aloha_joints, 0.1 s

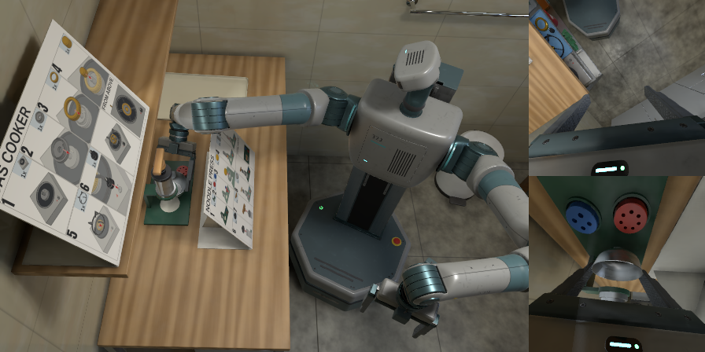R joints 115 34 119 106 102 83 25, 440 -666 75, 68 18 -71, -25 97 0, 107. L joints 119 28 -101 82 115 -97 53, 645 160 347, 0 0 -100, 0 100 0, 128. Torso joints 656. Base. Camera 1101 -14 1505, -50 -22 -84, -45 89 4
[2.075, 0.486, -1.759, 1.434, 2.001, -1.684, 0.932, 1.00, 2.007, 0.599, 2.085, 1.844, 1.781, 1.448, 0.431, 0.84, 0.656, 0.000, 0.000, 0.000]

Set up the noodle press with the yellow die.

[2.075, 0.486, -1.759, 1.434, 2.000, -1.684, 0.931, 1.00, 2.008, 0.598, 2.084, 1.845, 1.780, 1.449, 0.431, 0.78, 0.656, 0.000, 0.000, 0.000]
